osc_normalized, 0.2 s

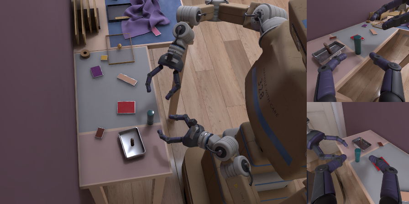R 423 -169 118, 49 75 -45, 84 -55 0, 57, tips 0 -37 146, 0 36 147. L 408 -64 59, 69 -64 -34, -68 -73 0, 58, tips 0 38 146, 0 -37 146. Base. Camera 565 471 1103, -10 -52 -85, -99 15 3

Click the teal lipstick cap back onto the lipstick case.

[-0.044, -0.065, 0.070, 0.000, 0.000, 0.000, 0.08, 0.000, 0.000, 0.000, 0.000, 0.000, 0.000, -0.057, 0.053, 0.066, 0.000, 0.000, 0.000, 0.08, 0.000, 0.000, 0.000, 0.000, 0.000, 0.000, 0.000, 0.000, 0.000]
